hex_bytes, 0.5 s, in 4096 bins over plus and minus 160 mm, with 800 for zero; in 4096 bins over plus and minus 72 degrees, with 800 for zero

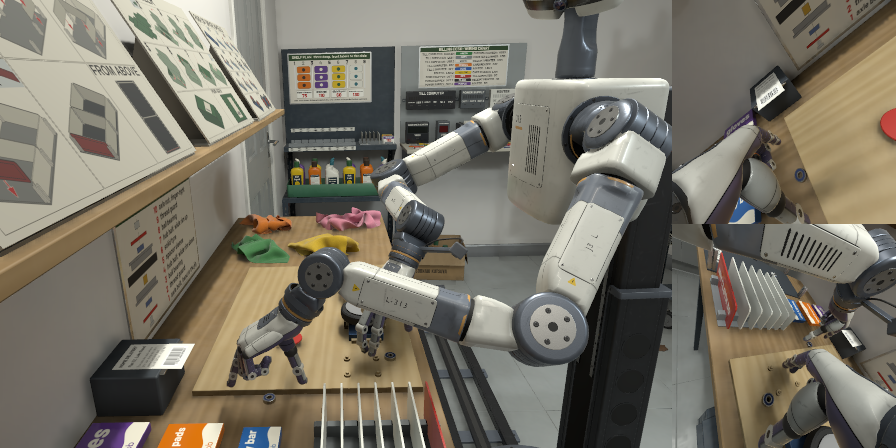R 88 464 786, 1 100 0, -74 0 -67, 96, tips 15 -9 124, 24 102 125, 6 103 125, -10 40 66, -22 39 59. L -128 477 680, 0 100 0, 100 0 3, 72, tips 15 12 123, 15 -106 124, 6 -44 78, -10 -40 66, -21 -39 60. Base. Camera 522, -1 29 96, 100 2 0

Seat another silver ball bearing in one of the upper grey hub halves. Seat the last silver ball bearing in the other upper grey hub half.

8008008068008008002C28017E87FC7B181B7F37F45B271B8008008008008008008008008008008008004048008008008008008008018027EE800800800800800800800800800
